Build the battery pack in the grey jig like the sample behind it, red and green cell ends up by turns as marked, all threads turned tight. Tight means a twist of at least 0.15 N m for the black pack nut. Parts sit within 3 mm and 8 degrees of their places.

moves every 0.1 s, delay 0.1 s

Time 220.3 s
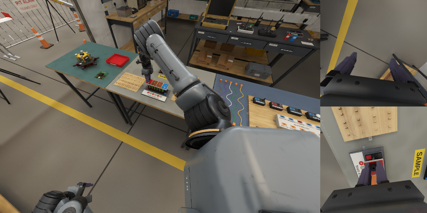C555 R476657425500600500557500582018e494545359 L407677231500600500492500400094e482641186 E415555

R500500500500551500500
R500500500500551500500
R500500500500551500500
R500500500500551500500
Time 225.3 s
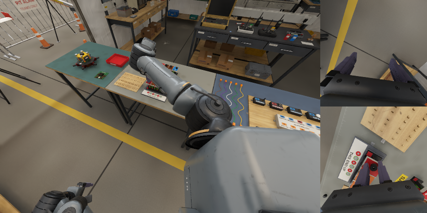C555 R476657425500600500470500595023e482565355 L407677231500600500492500400094e482641186 E415555

hold
R500500500500504500500
R500500500500521500500
R500500500500539500500
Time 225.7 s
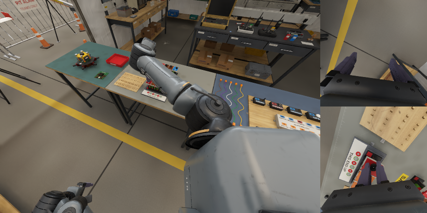C555 R476657425500600500483500599018e482564355 L407677231500600500492500400094e482641186 E415555

R500500500500546500500
R500500500500548500500
R500500500500548500500
R500500500500548500500
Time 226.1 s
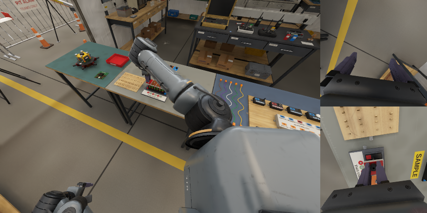C555 R476657425500600500552500585018e484558356 L407677231500600500492500400094e482641186 E415555

R500500500500548500500
R500500500500548500500
R500500500500548500500
R500500500500548500500
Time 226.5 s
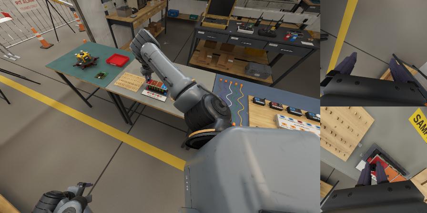C555 R476657425500600500596500528018e487552357 L407677231500600500492500400094e482641186 E415555

R500500500500548500500
R500500500500547500500
R500500500500547500500
R500500500501548500500
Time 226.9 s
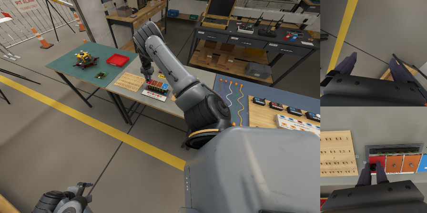C555 R476658425500600500590500457018e492547359 L407677231500600500492500400094e482641186 E415555

R500500500500548500500
R500500500500546500500
R500500500500538500500
R500500500500529500500
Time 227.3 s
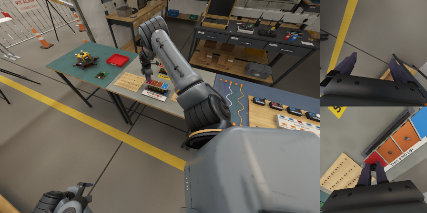C555 R476658425500600500543500410018e496544360 L407677231500600500492500400094e482641186 E415555

R500500500500524500500
R500499500500523500500
R500499500500524500500
R500499500500523500500
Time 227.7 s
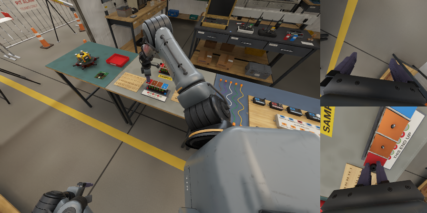C555 R476658425500600500513500401018e498543361 L407677231500600500492500400094e482641186 E415555

R500500500500514500500
hold
hold
R500500500500508500500
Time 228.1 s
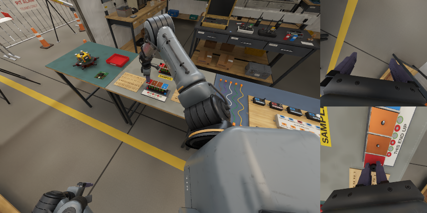C555 R476658425501600500496500400017e500543362 L407677231500600500492500400094e482641186 E415555

R500500500500515500500
R500500500500517500500
R500500500500516500500e501499500
R500500500500510500500
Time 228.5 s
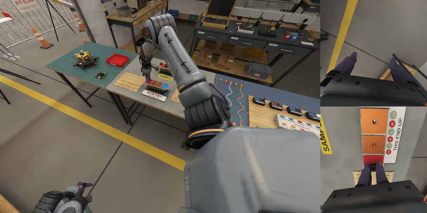C555 R476658425500600500473500404017e501543363 L407677231500600500492500400094e482641186 E415555

R500500500500504500500
hold
hold
R500500500500501500510
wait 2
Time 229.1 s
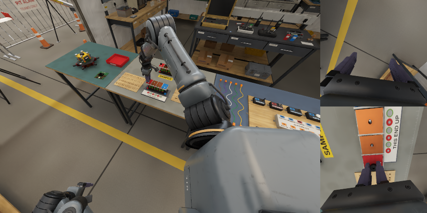C555 R476658425501600500471500404017e501543363 L407678231500600500492500400094e482641186 E415555

hold
hold
hold
R502494498500499500500
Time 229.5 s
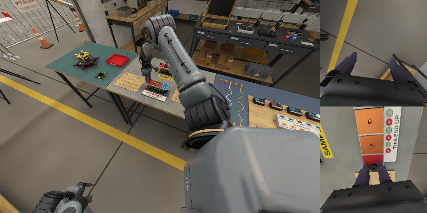C555 R476658425501600500470500405027e501543363 L407678231500600500492500400094e482641187 E415555

R505484495500498500500
R514482487500494500500
R528489475500488500500
R537497466500485500503
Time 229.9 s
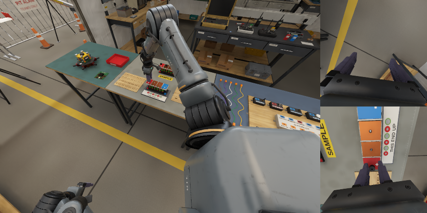C555 R483652419500600500480500402027e503533359 L407678231500600500492500400094e482641186 E415555

R540502464499484500500
R539504465499483500500
R539505465500483500500
R539507465500484500500
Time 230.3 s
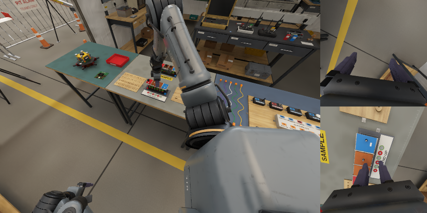C555 R500653404500600500505500400030e503524353 L407678231500600500492500400094e482641187 E415555

R539509465499484499500
R538510465499484499500
R538510466500484500500
R538512466500484500500
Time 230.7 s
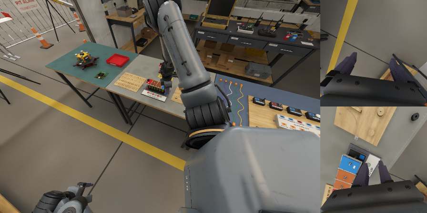C555 R517657388500600500529500404030e502522351 L407678231500600500492500400094e482641187 E415555

R538513466500484500500
R538514466500484500500
R538516466500484500500
R537518467499485500500
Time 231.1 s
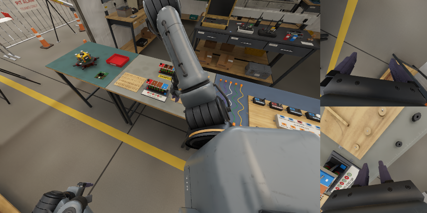C555 R534664373500600501552501414030e503527355 L407678231500600500492500400094e482641187 E415555

R536519468499485500500
R531517473500487500500
R521512480500491500500
R513508488500494499500
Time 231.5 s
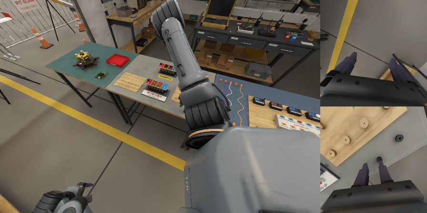C555 R547671361500600500567500426030e509536363 L407678231501600500492500400094e482641187 E415555

R506504494500497500500
R502502498500499500500
R501500500
R500500500
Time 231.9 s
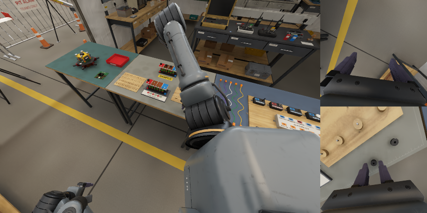C555 R549672360500600500569500428030e510538364 L407678231500600500492500400094e482641187 E415555

hold
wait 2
R500508500
R500515500
R500516499
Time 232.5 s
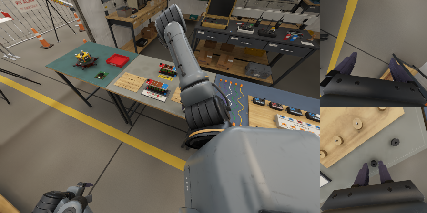C555 R549674360500600500569500428030e511539365 L407678231500600500492500400094e482641186 E415555

R500512500
R500507500
hold
R500500500
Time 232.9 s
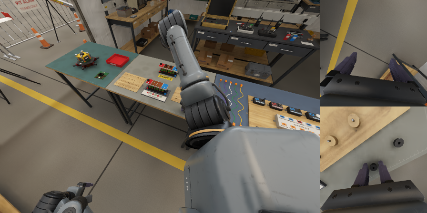C555 R549679359500600500569500428030e513543367 L407678231500600500492500400094e482641186 E415555

R500499500500499501469
R500500500
R500500500500500500500
hold
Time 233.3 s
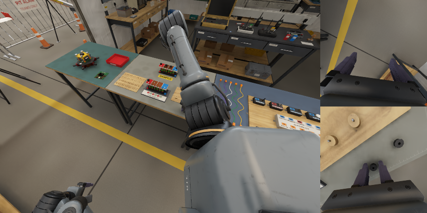C555 R549679359500600500570500428030e514543367 L407678231500600500492500400094e482641187 E415555

hold
hold
hold
hold
R500487501e497488494
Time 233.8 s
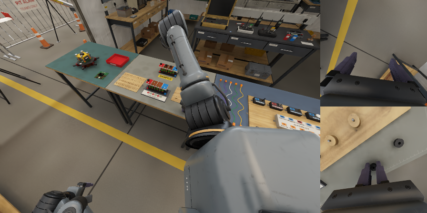C555 R549679359500600500569500428018e513543367 L407678231500600500492500400094e482641187 E415555

R497474503500499500500
R486471514500494500500
R475474525500488500500
R467479533500484500500
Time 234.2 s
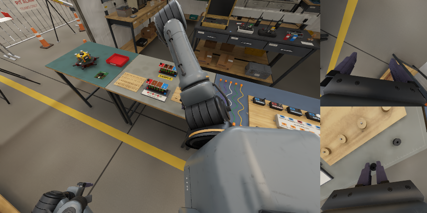C555 R543667367500600500574500432018e505531363 L406676235500600500492500400094e481640190 E415555

R464484536500482500500
R463486537500482500500
R463486537500482500500
R463486537500482500500
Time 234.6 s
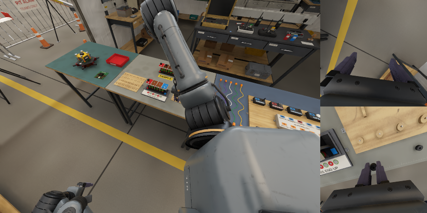C555 R530660381500600500587500452018e498526357 L406676235500600500492500400094e481640190 E415555

R463486537500482500500
R463486537500482500500
R464486537500482500500
R464486537501482501500
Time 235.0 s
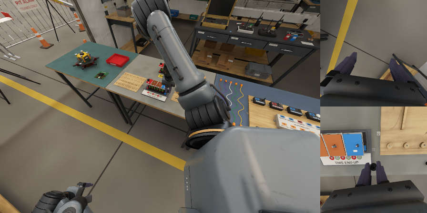C555 R511653399500600500598500481018e492526353 L405676235500600500492500400094e481640190 E415555

R463485537501482501500e499505503
R463486536500483500500e501507506
R466487535500484500500
R472489529500486500500
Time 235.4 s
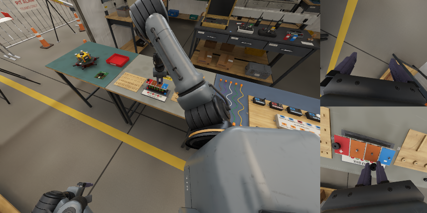C555 R495647416500600500600500508018e492529355 L405676235500600500492500400094e481640190 E415555

R480492520501487500500
R490497510501474501500
R497500503500458501500
R500500500500451500500
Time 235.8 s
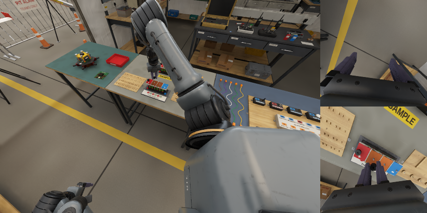C555 R489646419500600500591500542018e490535353 L407677231500600500492500400094e482641186 E415555

R500500500500450500500
R500500500500450500500
R501500500500450500500
R500500500500450500500e491513499
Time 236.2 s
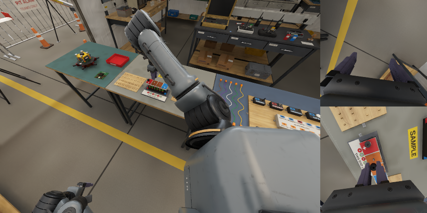C555 R489645420500600500536500593018e484542351 L407677231500600500492500400094e482641186 E415555

R500500500500450500500
R500500500500450500500
R500500500499450500500
R500500500499450500500
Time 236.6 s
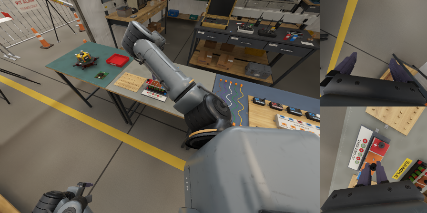C555 R489645419500600500461500592018e480549350 L407677231500600500492500400094e482641186 E415555

R500500500500450500500e494513499
R500500500500450500500e497506499
R500500500500450500500e499503500
R501500500500450500500e500500500
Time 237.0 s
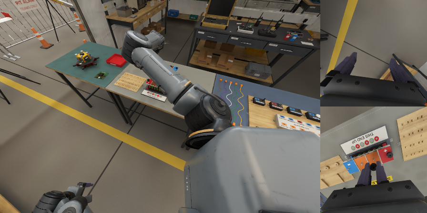C555 R489646419500600500408500539018e479552350 L407677231500600500492500400094e482641186 E415555

R500501500500454500500e500500500
R500505500500471500500e501500501
R500509500e502500502
R500507500
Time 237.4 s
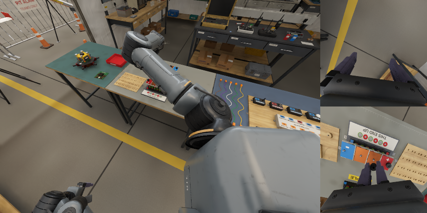C555 R489647419500600500401500486018e479552351 L407677231500600500492500400094e482641186 E415555

R500503500500500500500
R500501501
hold
hold
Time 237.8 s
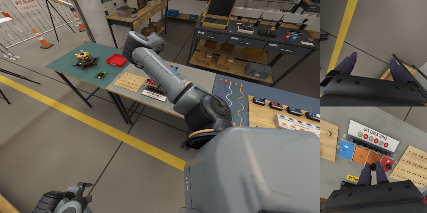C555 R489648420500600500401500486018e479553351 L407677231500600500492500400094e482641186 E415555

hold
hold
R500507500
R500514500
R500514500
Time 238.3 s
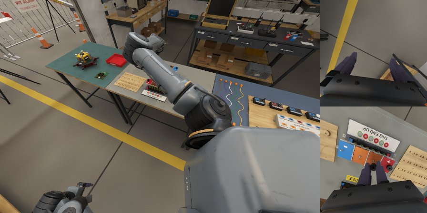C555 R489651420500600500401500486018e479553351 L407677231500600500492500400094e482641186 E415555

R500511500
R500508500
R500506500
hold
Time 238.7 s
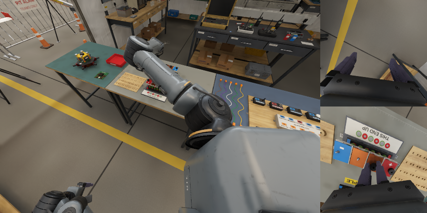C555 R489655420500600500401500486018e479557352 L407677231500600500492500400094e482641186 E415555

hold
hold
R500502500
R500505500500503500500
R500504500500522500500
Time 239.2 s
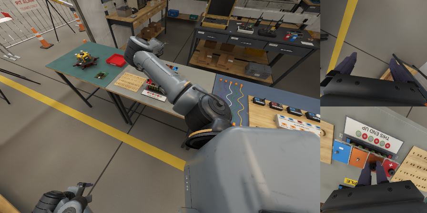C555 R489656420500600500401500487018e479558352 L407677231500600500492500400094e482641186 E415555

R500502500500541500500
R500502500500550500500e509483503
R500502500500552500500
R500502500500552500500
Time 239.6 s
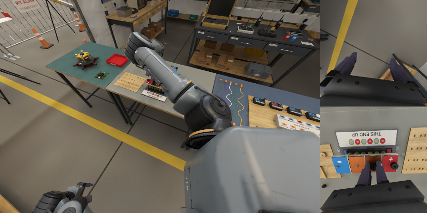C555 R489657420500600500411500545018e483551353 L407678231500600500492500400094e482641186 E415555

R500502500501552500500
R500502500501552500500e513484505
R500502500500552500500
R500502500500553500500
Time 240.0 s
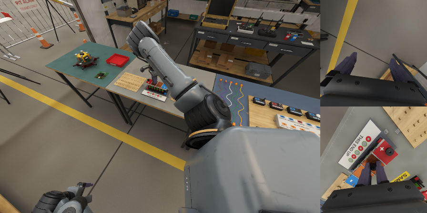C555 R489656420500600500469500595018e488544355 L407677231500600500492500400094e482641186 E415555

R500501500501553500500
R500502500501552500500
R499502501500552500500
R500502501501552500500e519490507
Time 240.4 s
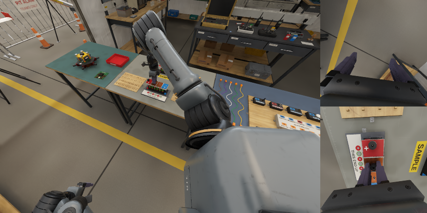C555 R489657420500600500545500589018e494539357 L407677231500600500492500400094e482641186 E415555

R500502500501552500500
R500501500501552500500
R500501500501552500500
R500501500501552500500
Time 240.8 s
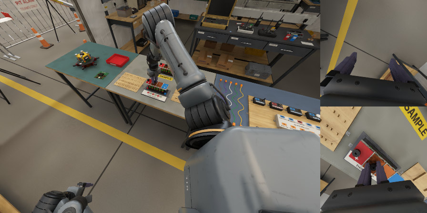C555 R489657420500600500595500531018e502536360 L407677231500600500492500400094e482641186 E415555

R500501500500551500500
R500501500500551500500e521499508
R500501500500552500500
R500501500500552500500
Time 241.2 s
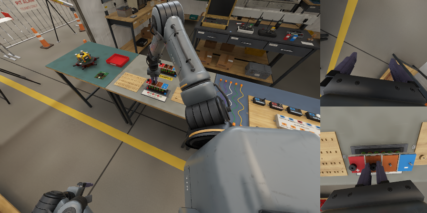C555 R489657420500600500589500454018e511535363 L407677231500600500492500400094e482641186 E415555

R501501500500551500500
R501501500500551500500e509502504
R501501500500551500500e501501501
R501501500500551500500e499500500
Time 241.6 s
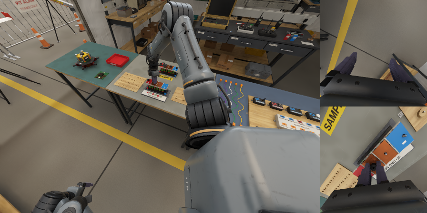C555 R489657420500600500530500405018e515535364 L407677231500600500492500400094e482641186 E415555

R501501500500551500500e499500500
R501501500500552500500e501500500
R501501499500548500500
R501501499500530500500
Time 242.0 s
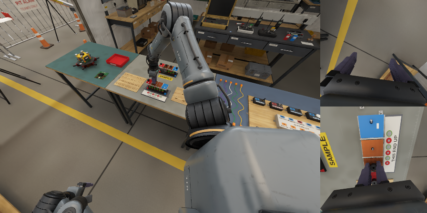C555 R489657420500600500455500411018e516536365 L407678231500600500492500400094e482641186 E415555

hold
hold
hold
R500501499500500500510
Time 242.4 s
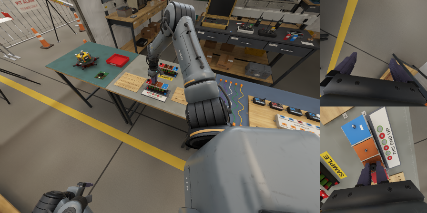C555 R489657420500600500440500420018e517536365 L407677231500600500492500400094e482641186 E415555

R500501499500500500508
hold
hold
R500501500
hold
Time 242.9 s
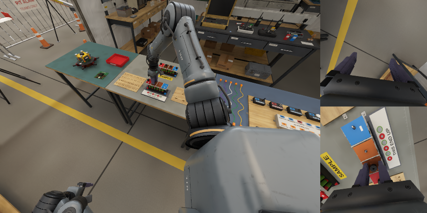C555 R489657419500600500440500420026e517536365 L407677231500600500492500400094e482641186 E415555

R500499501500488500500
R500499500500467500500
R500500500500453500500
R500500500500449500500
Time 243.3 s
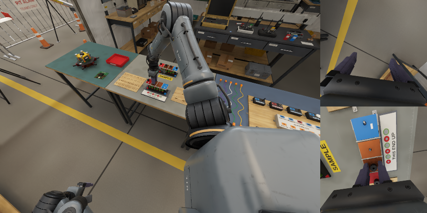C555 R489657420500600500478500402026e512535363 L407677231500600500492500400094e482641186 E415555

R500500500500449500500
R500500500500449500500
R500500500500449500500
R500500500500449500500
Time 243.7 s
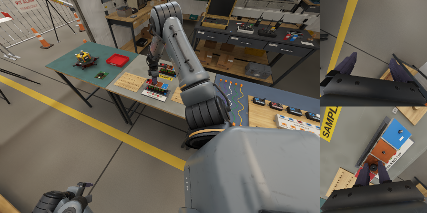C555 R489657420500600500554500416026e504535360 L407677231500600500492500400094e482641186 E415555

R500500500500449500500
R500500500500449500500
R500500501500449500500
R500500500500449500500
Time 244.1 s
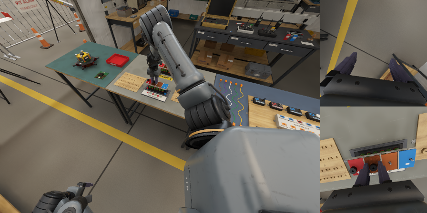C555 R489657420501600500598499478026e495539358 L407677231500600500492500400094e482641186 E415555

R500500500500449500500e487508496
R500500500500449500500
R500500500500449501500
R500500500499449500500
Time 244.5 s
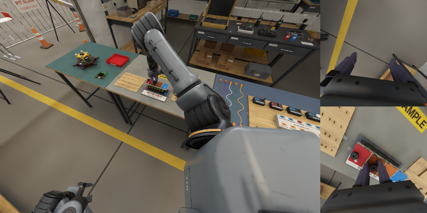C555 R489657420500600501584500554026e489543355 L407678231500600500492500400094e482641187 E415555

R500500500500449500500
R500500500500449500500
R500500500500449500500
R500500501500449500500
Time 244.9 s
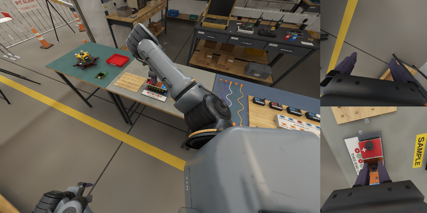C555 R489657420500600500522499598026e483550353 L407678231500600500492500400094e482641186 E415555

R500500501500448500500
R500500500499448500500e494514498
R500500500499449500500
R500500500500449500500
